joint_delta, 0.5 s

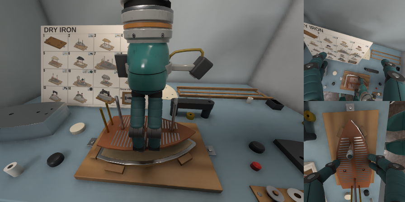R joints 118 38 -108 116 -80 56 107, 343 -30 74, -2 -1 -100, -98 22 2, 68, tips 0 -44 145, 12 40 147, -12 43 147. L joints 119 55 -69 93 -87 86 -22, 537 63 402, 48 -16 -86, -4 -99 16, 126, tips 0 75 145, 12 -74 147, -12 -74 147. Torso joints 472. Base. Head -8 32. Camera 197 -13 225, 84 -12 -53, -14 -99 0

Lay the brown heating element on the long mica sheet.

R488490492495482491509486t500532493i500476495m500473496 E500500
